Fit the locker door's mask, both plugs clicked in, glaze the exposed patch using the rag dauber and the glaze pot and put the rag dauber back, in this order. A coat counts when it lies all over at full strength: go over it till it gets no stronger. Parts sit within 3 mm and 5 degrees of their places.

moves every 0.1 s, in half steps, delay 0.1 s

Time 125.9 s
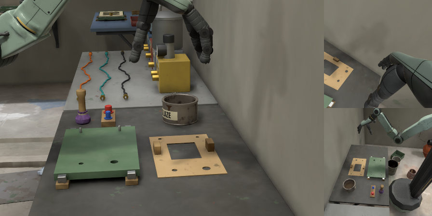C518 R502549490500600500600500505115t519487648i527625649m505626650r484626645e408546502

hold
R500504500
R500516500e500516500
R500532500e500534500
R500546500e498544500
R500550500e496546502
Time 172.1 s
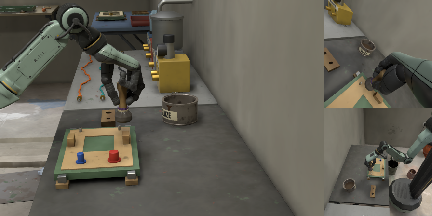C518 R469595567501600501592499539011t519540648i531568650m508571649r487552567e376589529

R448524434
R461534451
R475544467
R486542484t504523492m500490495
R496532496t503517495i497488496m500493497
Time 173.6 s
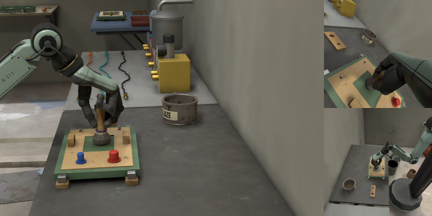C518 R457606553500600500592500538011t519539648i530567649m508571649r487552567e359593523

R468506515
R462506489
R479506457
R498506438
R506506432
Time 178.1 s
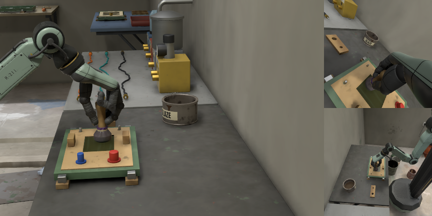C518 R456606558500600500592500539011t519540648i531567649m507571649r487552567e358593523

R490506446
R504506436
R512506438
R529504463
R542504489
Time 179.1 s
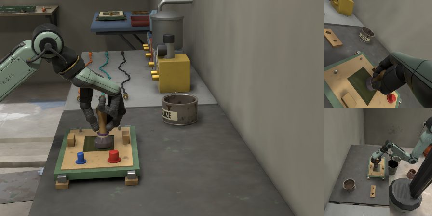C518 R459606547500600500592500539010t519540648i531567649m507571649r487552567e359593521

hold
R498502504
R496484514
R489464532
R478464563t503522492i496487494m501491496
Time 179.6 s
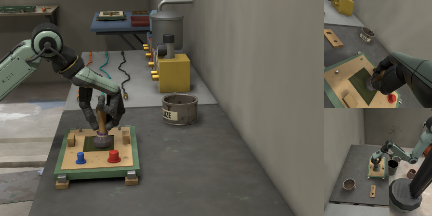C518 R458604548500600500592500539010t519540648i532566649m507572650r487552567e360593522

R469480589t503519494i496489495m501492497
R463490603t504522492i496487494m500491496
R463496605t504525491i496486494m500489496
R463500603m500489495
R463500603
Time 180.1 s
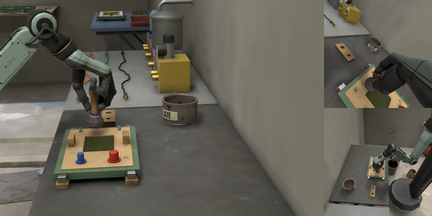C518 R450599572500600499592500538010t519540648i531566649m507572650r487552567e361592527

R463500603
R463500603
R463504601
R465508597
R469522587
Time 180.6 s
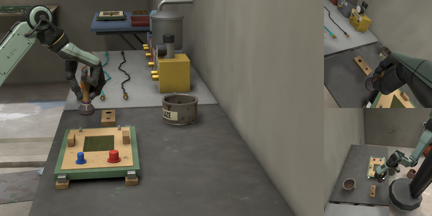C518 R439599600500600499592500538010t519540648i530566649m508572650r487552567e362591536

R474534573
R481548549
R489554526
R498546508
R500530500
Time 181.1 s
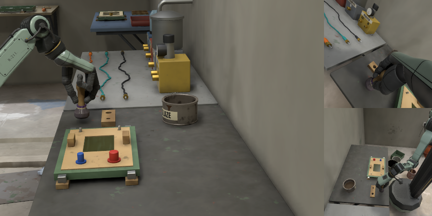C518 R433610617500600499592500538010t519540648i530566649m508572650r487552567e361591540

R500514498
hold
hold
hold
Rt502513496i499493497m500494498
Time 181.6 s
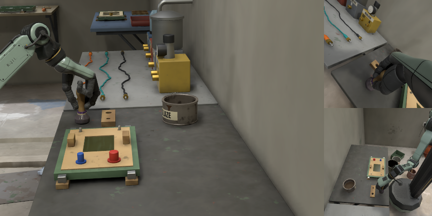C518 R433613618500600500592500539010t519540648i530566649m508572650r487552567e360591539

Rt500501500i500499500m500499500
Rt500499500i500501500m500501500
hold
Rt500500499i500501500m500501500
Ri500501500m500501500
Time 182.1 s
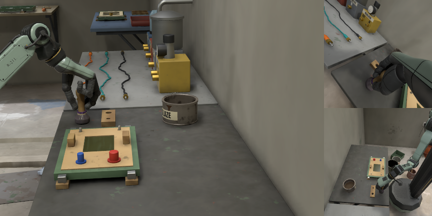C518 R433614618500600500592500539014t518537649i531567649m508574650r487552567e360591539

Rt500496500i500506500m500505500r500500501
Rt501492500i500514500m500509499r500498505
Rt501489500i500517500m500511499r500499506
R500500500t501489500i500515500m500511500r500499506
Ri500509501m500508501r500499506
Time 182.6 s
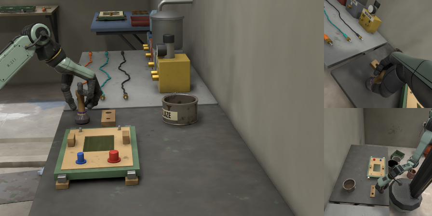C518 R433614617500600500592500539032t519530648i531580649m508583649r487550571e360591538

Rm500504501r500498505
Rm500501500r500498505
hold
R500488500
R500466500
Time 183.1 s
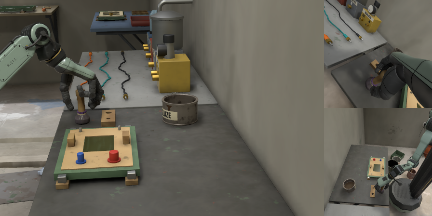C518 R433614617500600500592500539048t519523648i531589650m508590650r487548579e359591538

R500444500
R500430500
R500424500
R498418498
R488418488
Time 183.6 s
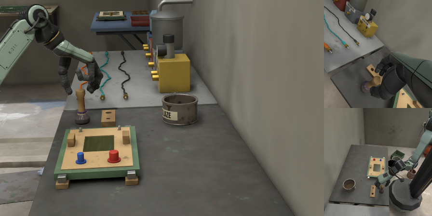C518 R433599617500600500592500539048t519523648i531589650m508590650r487548580e364589544

R475424473
R469440465
R469464465
R479484473
R490496488
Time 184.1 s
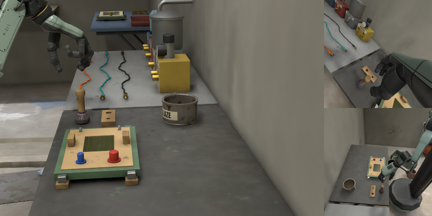C518 R427581611500600501592499539048t519523648i531589650m508590650r487548580e366587548

hold
hold
hold
hold
hold
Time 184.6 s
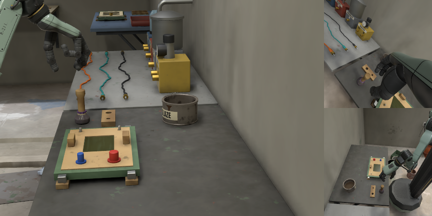C518 R425580609500600500592500539048t519523648i531589650m508590650r487548580e366588548

hold
hold
hold
hold
hold
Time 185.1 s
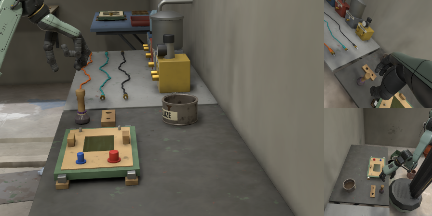C518 R425580609500600500592500539048t519523648i531589650m508590650r487548580e366588548

hold
hold
hold
hold
hold
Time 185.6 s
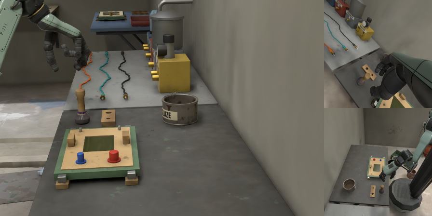C518 R425580609500600500592500539048t519523648i531589650m508590650r487548580e366588548

done
